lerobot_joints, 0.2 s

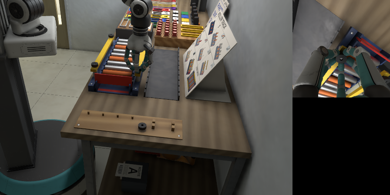R joints 33 25 106 0 50 -170, 493 -281 895, -1 0 -100, -73 68 1, 26, tips 0 -21 146, 21 -7 147, 13 18 147, -12 17 147, -20 -7 147. Torso joints 609. Base. Camera 221 -1242 1425, 26 78 -56, 96 -27 6
{"j1.pos": 33.0, "j2.pos": 24.7, "j3.pos": 105.7, "j4.pos": -0.2, "j5.pos": 49.8, "j6.pos": -169.9, "grip.pos": 17, "thumb_x.pos": 0.0, "thumb_y.pos": -20.7, "thumb_z.pos": 146.5, "index_x.pos": 20.6, "index_y.pos": -6.7, "index_z.pos": 147.1, "middle_x.pos": 12.7, "middle_y.pos": 17.6, "middle_z.pos": 146.6, "ring_x.pos": -12.2, "ring_y.pos": 16.9, "ring_z.pos": 146.9, "little_x.pos": -20.4, "little_y.pos": -6.6, "little_z.pos": 147.1, "t1.pos": 608.7, "forward.pos": 0.0, "left.pos": 0.0, "turn_left.pos": 0.0}

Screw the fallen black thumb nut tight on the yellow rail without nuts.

{"j1.pos": 33.0, "j2.pos": 24.7, "j3.pos": 105.7, "j4.pos": -0.2, "j5.pos": 49.8, "j6.pos": -169.9, "grip.pos": 2, "thumb_x.pos": 0.0, "thumb_y.pos": -10.5, "thumb_z.pos": 139.9, "index_x.pos": 3.1, "index_y.pos": -1.2, "index_z.pos": 136.4, "middle_x.pos": 2.8, "middle_y.pos": 3.7, "middle_z.pos": 137.1, "ring_x.pos": -2.3, "ring_y.pos": 3.0, "ring_z.pos": 136.3, "little_x.pos": -3.0, "little_y.pos": -1.1, "little_z.pos": 136.5, "t1.pos": 608.6, "forward.pos": 0.1, "left.pos": -0.1, "turn_left.pos": 0.0}
